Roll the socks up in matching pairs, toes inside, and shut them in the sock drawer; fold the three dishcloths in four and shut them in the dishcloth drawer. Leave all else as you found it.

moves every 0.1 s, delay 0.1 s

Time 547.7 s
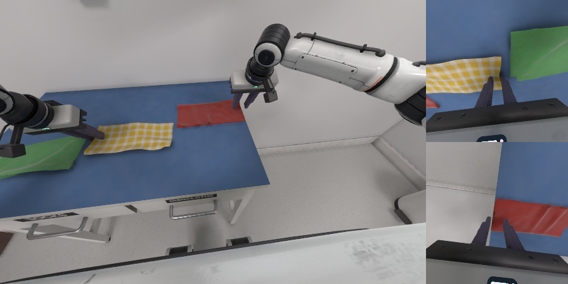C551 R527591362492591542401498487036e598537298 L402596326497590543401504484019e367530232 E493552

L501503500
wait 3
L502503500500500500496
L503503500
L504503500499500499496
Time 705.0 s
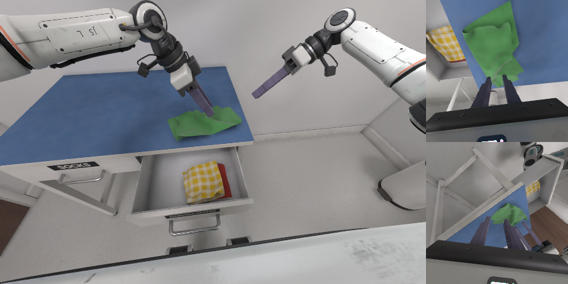C551 R539579360432573492461454420040e604540294 L498581343545589508481500598032e414521284 E493552

R491500502506487495500 L486500502500499499500
R491500503506488496500 L487500502
R491500502507489496500 L487500502
R490502501507488496500 L487501502500499500500
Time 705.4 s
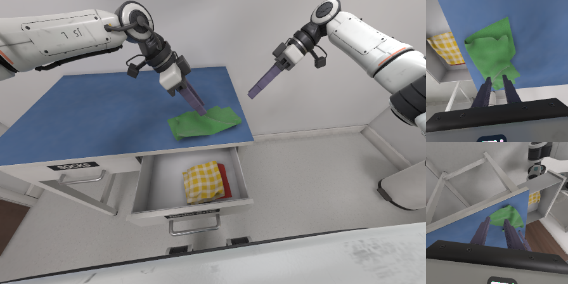C551 R534578361440578487475465410040e596538299 L492581344546588509480500598032e409522283 E493552

R489503502507488496500 L487502502
R489503502507488496500 L486503501500499501503
R489504501507487496500 L486503501
R488505501507487496500 L486503502
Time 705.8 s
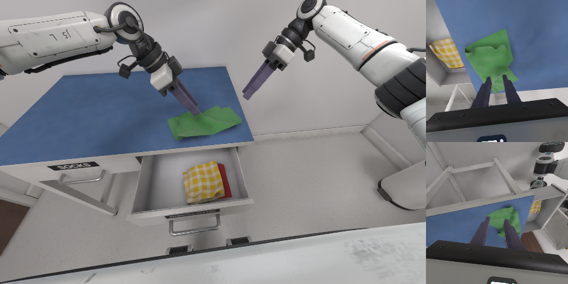C551 R530579362447584485491477403040e589536302 L486582344546588510478500598032e406522281 E493552

R487506502507487496500 L487504502
R488506502507487496500 L487504502500499501500
R488506501506488496500 L487504501
R488506501506489496500 L487504501
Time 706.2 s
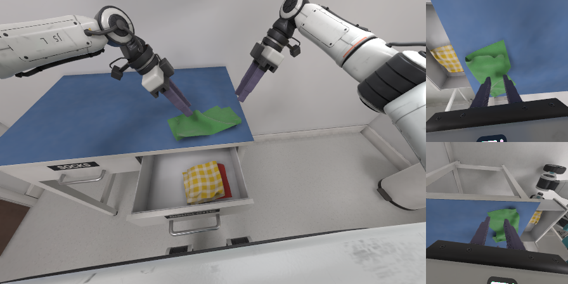C551 R524582362456588484510487401040e581535304 L480583345545589510477500597035e403523279 E493552

R489506501506489496500 L488505502
R490506501506490497500 L490504502500499500500
R491505500505491497500e492497501 L491503501
R492505500504492497500e493496501 L492503501e497500498
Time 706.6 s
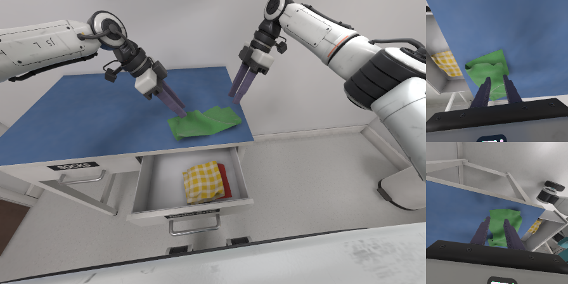C551 R519585363463592485527495404040e576534305 L475585346545589511477500597035e400525278 E493552

R493503501504493498500 L493502501e498497499
R495502500503495499500 L495501501
R498502500 L497502500
R499501501500499500500
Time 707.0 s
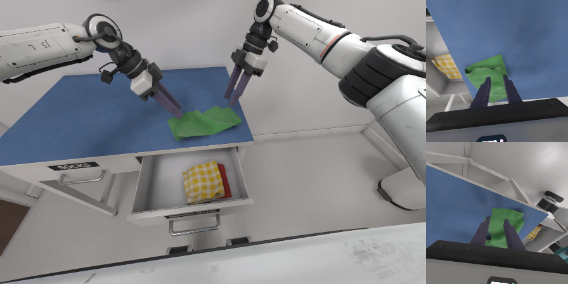C551 R516586363468594487537500407040e573533306 L471586346545589511476500597035e399525277 E493552

hold
hold
R500502498500498500497 L502502499
R500505496500496500496 L505505498500501500500
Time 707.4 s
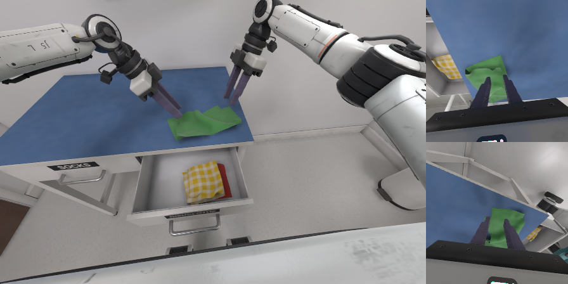C551 R516587363468594487538500407040e572533306 L471587346545589511476500597035e399525277 E493552

R500507495500495500500 L507507497499502500500
R500508495500495500497 L507507497500502500500
R500508495500496500500 L506507498
R500508497500497500500 L504507499500501500500
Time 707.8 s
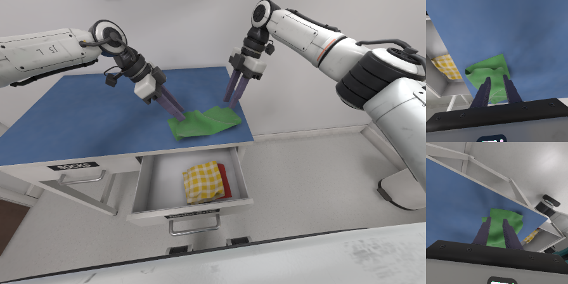C551 R516589361469594485544500410034e573535306 L474589345545589510479500598035e400526278 E493552

R500508499500498500500 L501507499
R500508499 L498508499
R500508500 L496508499
R500508500 L496508500
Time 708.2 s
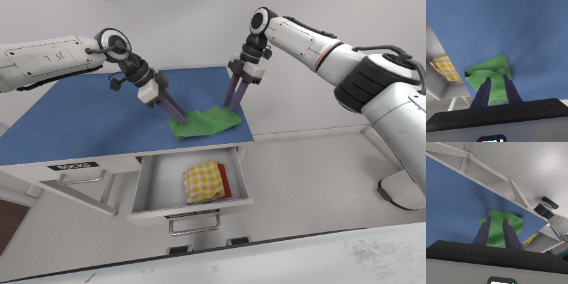C551 R516592360470594484547500412034e573537306 L475592345545589509479500598035e400527278 E493552

R500507500 L497507500
R501505500 L498505500
R501504500 L499504500
R500504500 L500504500500500500497
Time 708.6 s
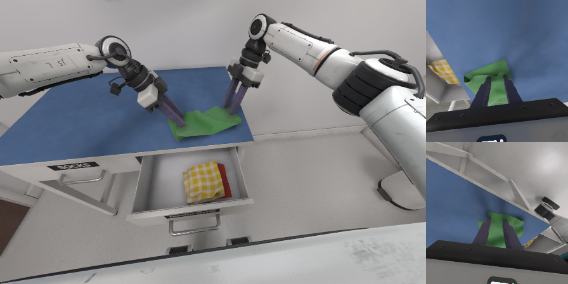C551 R516596360470594484547500412034e573538306 L473596345545589509479500598035e399529278 E493552

hold
hold
hold
hold
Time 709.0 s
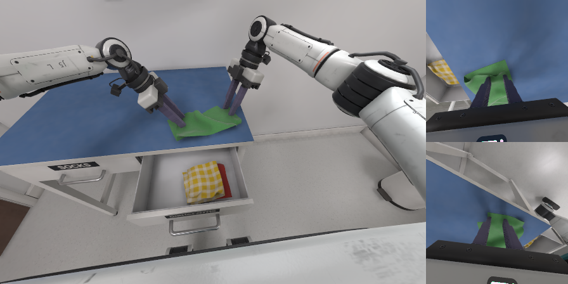C551 R516597360470594484547500412034e573539306 L473596345545589510479500598035e399529278 E493552

hold
hold
R500502500500500500496 L499503499499500501496
hold
R500502500500500500496
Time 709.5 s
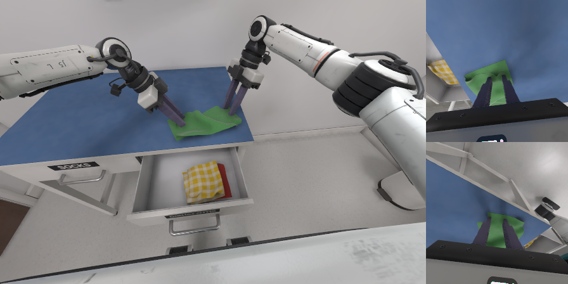C551 R516596360470594484547500412034e574539306 L473596345545589510479500598029e399529278 E493552

L500503500500500500500
R500502501500500500497
hold
R500502500
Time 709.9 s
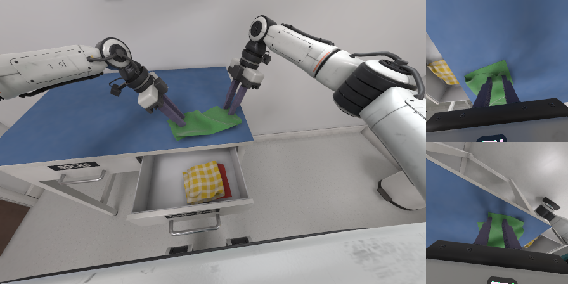C551 R516596360470594484547500412030e574539306 L473596345545589510479500598029e399529278 E493552

R500502500500500499496
hold
R500502500499500500503
R500502500499500500497 L500503499499500500496
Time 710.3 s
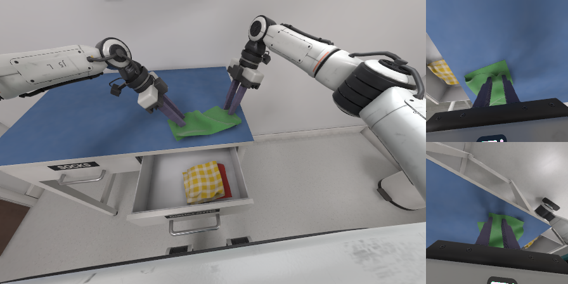C551 R516596360470594484547500412026e574539306 L473596345545589510479500598029e399529278 E493552

hold
L500503500500500501496
L500503500500500501497
R500502500500500500496
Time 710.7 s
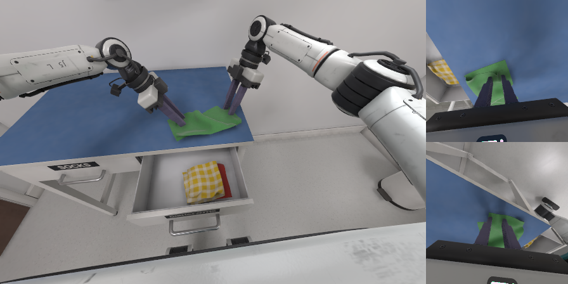C551 R516596360470594484547500412025e573539306 L473596345545589510479500598025e399529278 E493552

hold
R500502500500500500503 L500503499499500500496
L500503499499500500509
hold
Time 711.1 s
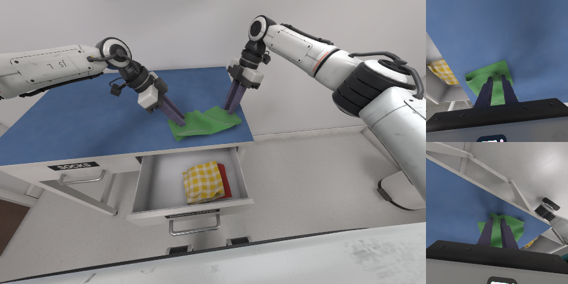C551 R516596360470594484547500412021e573539306 L473596345545589510479500598025e399529278 E493552

hold
hold
hold
R500502500499500500496 L499503500500500500496
hold
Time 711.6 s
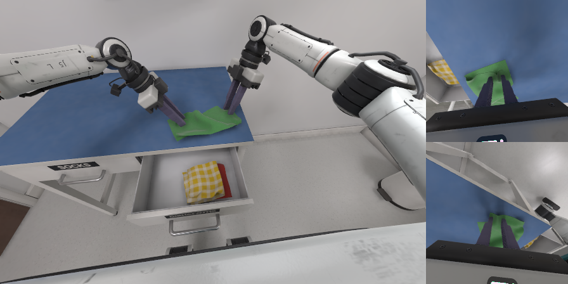C551 R516596360470594484547500412024e573539306 L473596345545589510479500598024e399529278 E493552

R500502500500500500496 L500502500499500501496
R500502500500500500497
L500503499500500500497
hold
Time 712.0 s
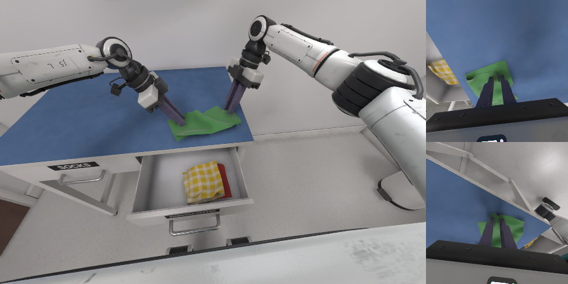C551 R516596360469594484547500412017e573539306 L473596345544589509479500598020e399529278 E493552

hold
hold
R500502500500500499496 L500502500499500501496
hold
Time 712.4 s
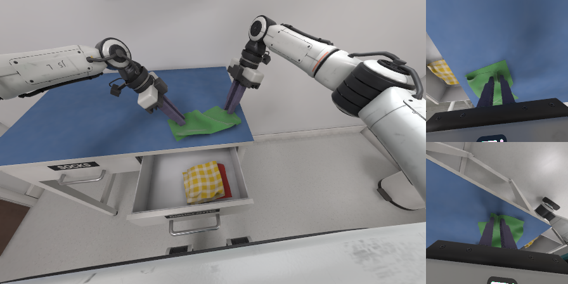C551 R516596360469594484547500412017e573539306 L473596345545589510479499598017e399529278 E493552

hold
hold
R500502499500500500496 L500502500500500500496
hold
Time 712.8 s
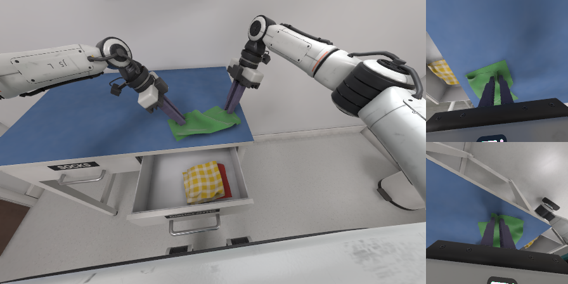C551 R516596360470594484547500412009e573539306 L473596345544589510479500598009e399529278 E493552

hold
hold
R500502500499500500497 L500502499499500500497
hold
R500502500500500500504 L500502500500501500505
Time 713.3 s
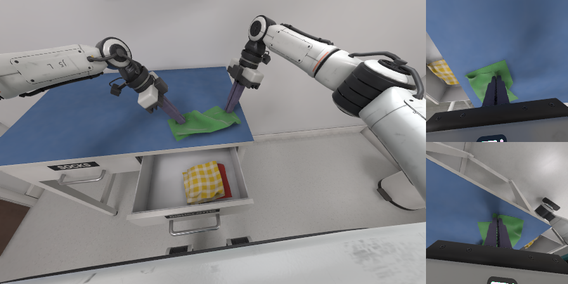C551 R516596360470594484547500412003e573539306 L473596345545589510479500598003e399529278 E493552

hold
R500502500500500500497 L500502499500500500497
hold
R500502500499500500497 L500502500499500500497
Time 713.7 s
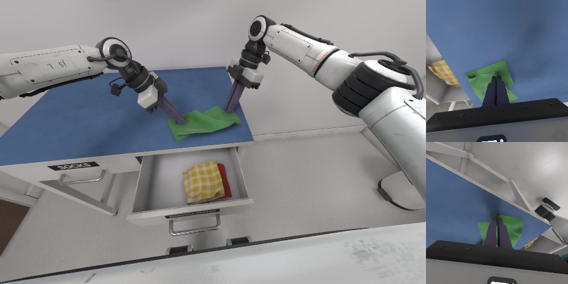C551 R516596360470594484547500412004e573539306 L473596345545589510480500598005e399529278 E493552

hold
hold
hold
R500501500500500500505 L500502500500500501505
